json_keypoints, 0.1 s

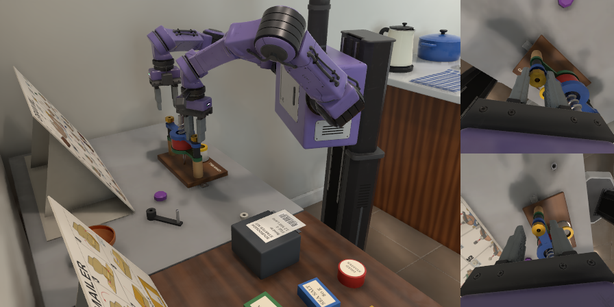R 513 -113 193, 0 0 -100, -98 -20 0, 44. L 435 79 153, 1 -1 -100, 80 -60 1, 29. Base. Camera 489 1142 613, -13 -89 -44, -99 16 -2
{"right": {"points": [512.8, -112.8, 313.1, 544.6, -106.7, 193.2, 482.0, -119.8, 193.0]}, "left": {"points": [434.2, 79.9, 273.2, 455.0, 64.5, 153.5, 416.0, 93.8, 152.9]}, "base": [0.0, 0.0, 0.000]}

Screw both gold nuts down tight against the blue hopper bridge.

{"right": {"points": [509.1, -94.9, 308.0, 541.0, -89.6, 188.1, 478.1, -101.0, 187.9]}, "left": {"points": [433.8, 80.2, 273.1, 442.9, 73.4, 153.2, 426.7, 85.6, 153.0]}}
